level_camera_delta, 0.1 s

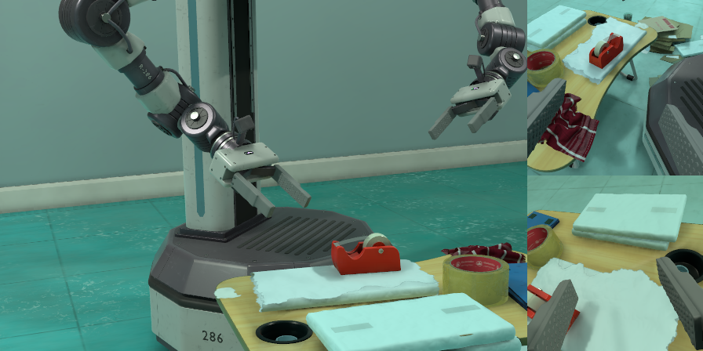R 30 310 1235, 62 48 -62, -71 0 -71, 75. L 371 241 1542, -63 46 -63, -59 24 77, 90. Camera 737, -1 21 98, 100 3 0

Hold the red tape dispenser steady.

R509505512507510486489 L472488455508509489496
